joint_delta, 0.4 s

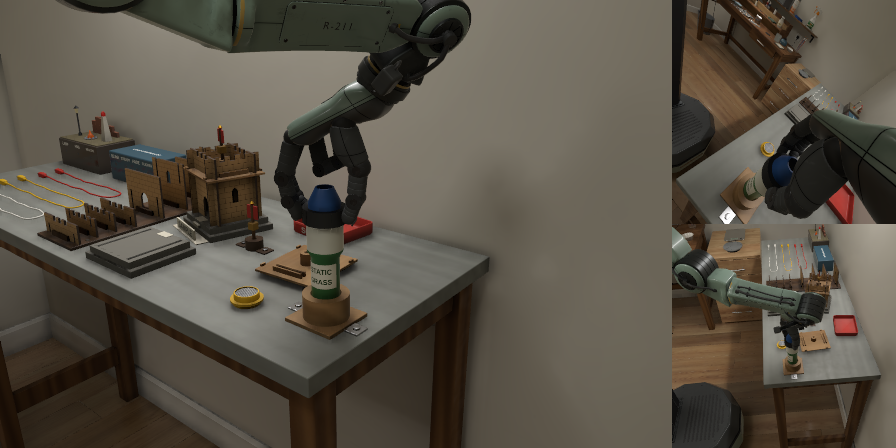R joints 24 39 48 31 -108 -123, 600 -139 160, 1 1 -100, -22 98 0, 48, tips 20 21 149, 31 88 150, 8 89 150, -13 51 67. Torso joints 826. Base. Camera 34 -608 405, 74 58 -34, 62 -79 -1

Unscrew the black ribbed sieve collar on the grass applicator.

R477556385440496363485t500531492i498485497m500485496r500501500
